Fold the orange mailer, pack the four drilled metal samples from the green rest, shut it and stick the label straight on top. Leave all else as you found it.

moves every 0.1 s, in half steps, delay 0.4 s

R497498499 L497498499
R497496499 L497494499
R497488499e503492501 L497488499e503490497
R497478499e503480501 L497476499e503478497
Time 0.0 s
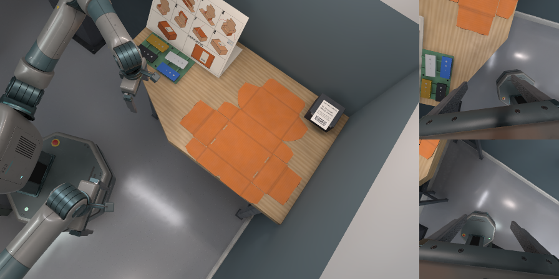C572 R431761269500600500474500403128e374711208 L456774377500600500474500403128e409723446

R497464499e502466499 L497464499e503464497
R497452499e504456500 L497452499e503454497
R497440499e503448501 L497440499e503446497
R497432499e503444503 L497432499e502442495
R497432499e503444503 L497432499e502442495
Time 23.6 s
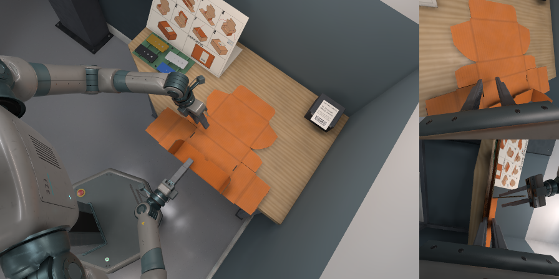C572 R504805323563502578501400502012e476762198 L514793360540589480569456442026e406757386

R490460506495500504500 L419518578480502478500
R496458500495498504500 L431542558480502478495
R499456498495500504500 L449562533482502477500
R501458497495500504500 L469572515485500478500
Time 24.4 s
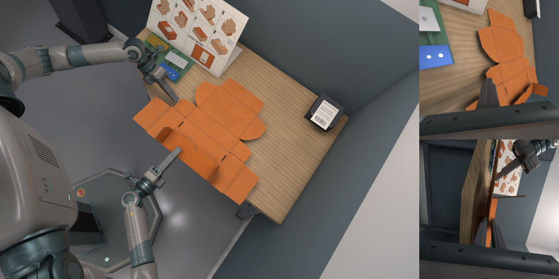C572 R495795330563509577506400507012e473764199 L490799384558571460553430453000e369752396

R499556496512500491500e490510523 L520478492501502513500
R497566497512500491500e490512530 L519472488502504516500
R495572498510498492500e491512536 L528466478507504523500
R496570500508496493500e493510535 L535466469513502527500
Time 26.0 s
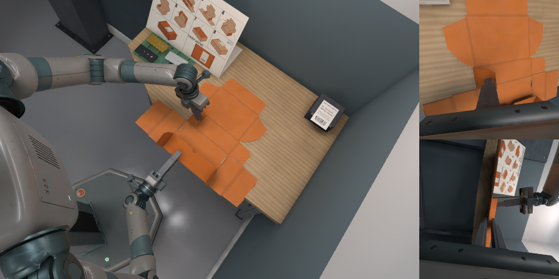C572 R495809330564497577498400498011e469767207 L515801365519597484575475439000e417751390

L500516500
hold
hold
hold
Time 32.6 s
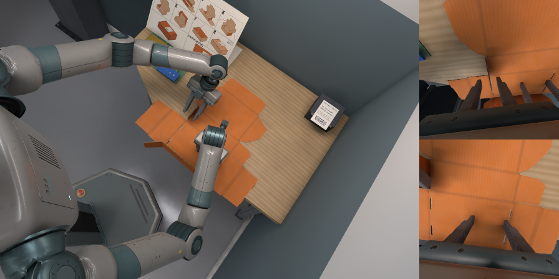C572 R524809326500600500577500436085e500751245 L505799368466588467577506436013e443729396

L489498489524500475500
L486498486533502465500
L483498485536502462500
L483500485536502462500
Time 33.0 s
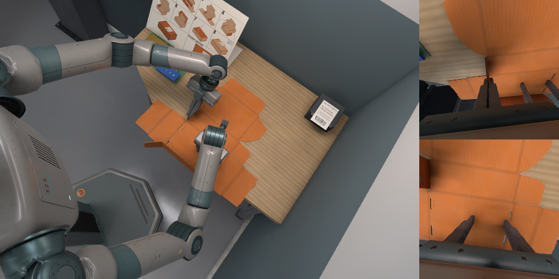C572 R524809326500600500577500436085e500751245 L505799368466588467577505436002e443729396

L483502483539502463500
L484504483539502463500
L483508479542502464500
L480512478542500466500
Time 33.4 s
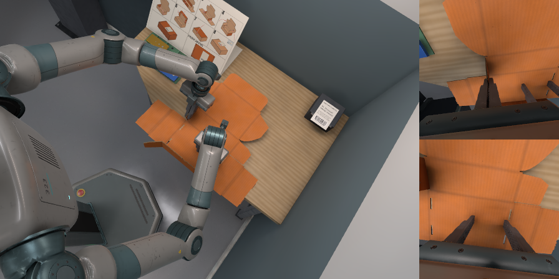C572 R524809326500600500577500436085e500751245 L503799366482597482577503436002e433732401

L479516474541498468500
L479522470541494473500
L480528467540488475500
L482534466538484476500e510546440
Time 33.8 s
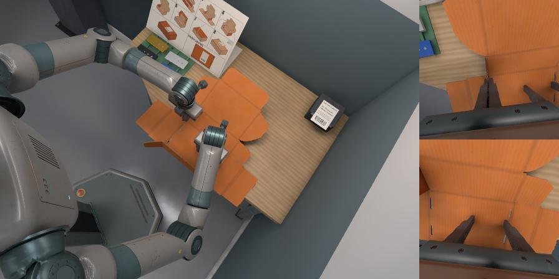C572 R524809326500600500577500436085e500751245 L500799363507599509577500436002e424737403

L483540468535482475500e511546435
L485544469533480474500
L488548475528482474500
L492548480516488481500
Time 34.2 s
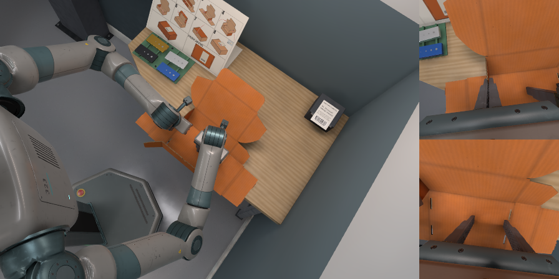C572 R524809326500600500577500436085e500751245 L498800360525590536580503439002e424743396

L493544488
L495542493
L497540499
L500534500
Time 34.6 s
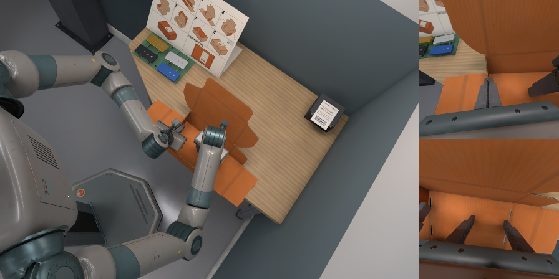C572 R524809326500600501577500436085e500751245 L497804356533573559586503449003e426750385

hold
hold
hold
R515480483509494501500
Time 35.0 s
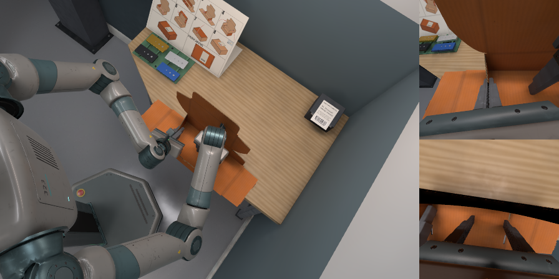C572 R524809326500600501577500436085e500751245 L496807355535570562587500450002e425752383

R536454466519488503481
R569448446529482503500
R592462435531478503473
R607484427533474502500
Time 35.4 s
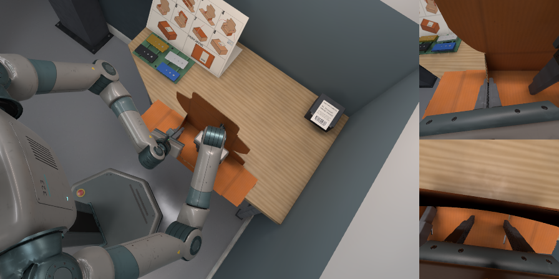C572 R524809326500600501577501437085e500751244 L496807355535570562587500450002e425752383

R615494426533472502478
R616498434532472500500
R616498451534472499479
R609498493533466497500
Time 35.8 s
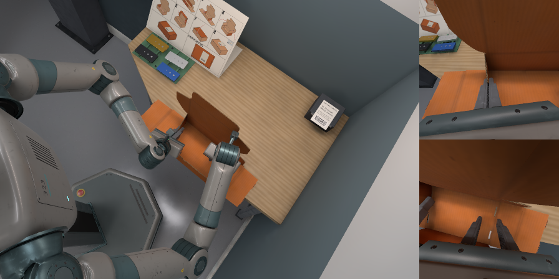C572 R535803317498599516583510445043e504750232 L496807355535570562587500451002e425752383

R603498536532462498500
R581498573530458499500
R555500588529458503500
R506500579526460507500
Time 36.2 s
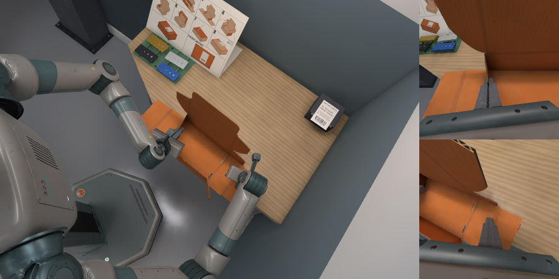C572 R556802307493593535591520465000e510744216 L496807355535570562587500451002e425752383

R463500558525464507500
R435500515518472497500
R423502479512480482500
R420502457506486465500
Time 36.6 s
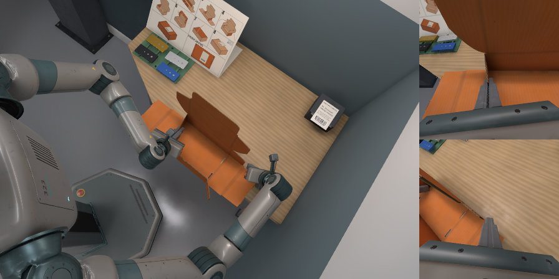C572 R566802318482586547596526491000e517738229 L496807355535570562587500451002e425752383

R416502456502490452500 L500534500
R410502474498488441500
R404502498494484431500
R407500526488478432500
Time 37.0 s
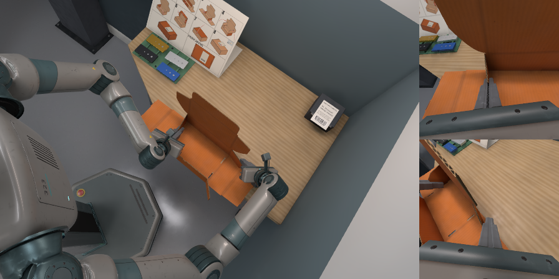C572 R557802319479583551598521505000e514741226 L496807355535570562587500451002e425752383

R415498551480476435500
R437496573477472442500
R456496582474472452500
R478498580475472465500
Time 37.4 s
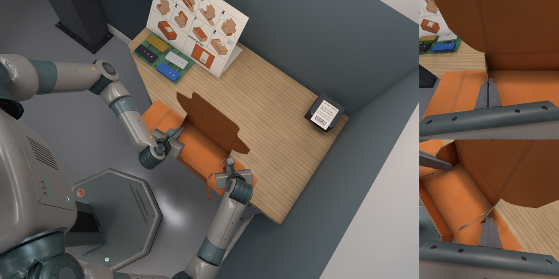C572 R543803315505587549598488513000e503749208 L496807355535570562587500451002e425752383

R493498568480474476500
R500500543486482486500
R503500523
R501500508497496499500
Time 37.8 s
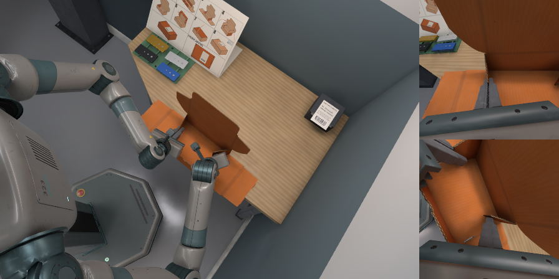C572 R532802328527588538585459533000e500753219 L496807355535570562587500451002e425752383

R500500504
hold
hold
hold
